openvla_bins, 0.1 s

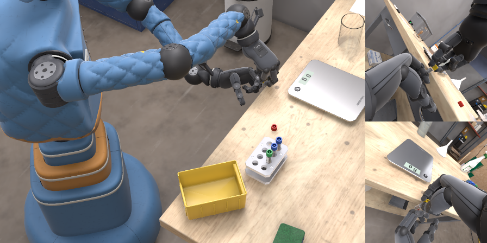R 254 -135 1852, 7 62 78, 67 55 -49, 5, tips 16 35 123, 24 53 124, 6 61 124, -14 43 56. L 234 -95 1878, 57 62 -54, -82 48 -30, 34, tips 7 15 120, 23 -36 105, 6 -35 94, -13 -41 60. Camera 1409, -7 -62 -78

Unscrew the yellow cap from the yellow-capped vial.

128 128 128 128 128 128 0 128 128 128 128 128 128 128 128 128 128 128 128 129 129 127 128 128 128 93 128 128 128 128 128 128 128 128 128 128 128 128
